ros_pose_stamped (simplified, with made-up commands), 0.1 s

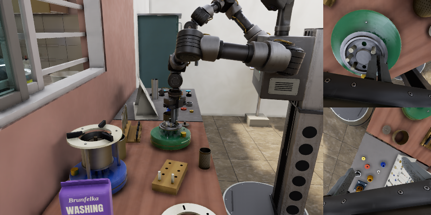R 498 -133 353, 1 0 -100, 62 78 0, 110. L 520 169 112, 0 0 -100, -59 -81 0, 5. Base. Camera 300 1251 542, 24 -92 -31, -97 -26 0
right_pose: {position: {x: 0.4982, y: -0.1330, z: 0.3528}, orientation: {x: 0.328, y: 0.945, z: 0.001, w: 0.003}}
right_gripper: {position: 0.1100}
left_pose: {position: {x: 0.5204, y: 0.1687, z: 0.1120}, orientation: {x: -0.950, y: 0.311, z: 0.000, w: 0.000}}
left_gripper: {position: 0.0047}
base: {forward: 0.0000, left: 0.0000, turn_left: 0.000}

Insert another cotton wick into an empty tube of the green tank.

right_pose: {position: {x: 0.4999, y: -0.1326, z: 0.3527}, orientation: {x: 0.328, y: 0.945, z: 0.001, w: 0.002}}
left_pose: {position: {x: 0.5206, y: 0.1688, z: 0.1118}, orientation: {x: -0.950, y: 0.312, z: 0.001, w: -0.003}}
left_gripper: {position: 0.0197}
